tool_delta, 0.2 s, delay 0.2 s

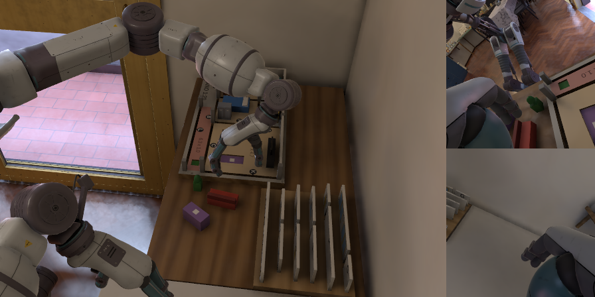R -165 792 428, 0 100 -1, 93 0 -38, 119, tips 21 -14 152, 30 130 154, 6 130 155. L 44 948 915, 3 99 -15, 98 0 20, 97, tips 21 1 153, 30 -117 155, 6 -117 155. Base. Camera 1042, 0 70 72, 100 0 0

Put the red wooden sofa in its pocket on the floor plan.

R500500500 L479468518504511535501t500501500i500500500m500500500 B500500500
